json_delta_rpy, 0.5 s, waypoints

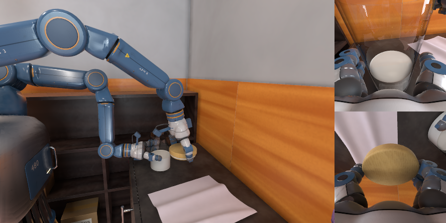R 673 -115 169, 24 1 -97, 0 100 0, 90, tips 0 -57 116, 16 56 117, -16 55 117. L 611 64 82, 99 -14 -9, -14 -99 0, 112, tips 0 68 116, 16 -66 118, -15 -66 118. Camera 468 -641 429, 26 94 -22, 96 -27 0

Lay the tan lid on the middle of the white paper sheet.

{"right": {"position": {"x": 18.8, "y": -75.8, "z": -92.7}, "rotation": {"roll": -0.4, "pitch": -0.3, "yaw": 0.0}, "grip": 0.66, "thumb": {"thumb_x": 0.0, "thumb_y": 21.2, "thumb_z": -0.5}, "index": {"index_x": -1.4, "index_y": -22.0, "index_z": -1.0}, "middle": {"middle_x": 0.9, "middle_y": -21.9, "middle_z": -1.0}}, "left": {"position": {"x": -55.6, "y": 7.9, "z": 36.6}, "rotation": {"roll": 1.1, "pitch": 7.1, "yaw": 0.0}, "grip": 1.00, "thumb": {"thumb_x": 0.0, "thumb_y": 3.8, "thumb_z": -0.2}, "index": {"index_x": -0.8, "index_y": -3.9, "index_z": -0.1}, "middle": {"middle_x": 0.0, "middle_y": -4.2, "middle_z": -0.2}}}
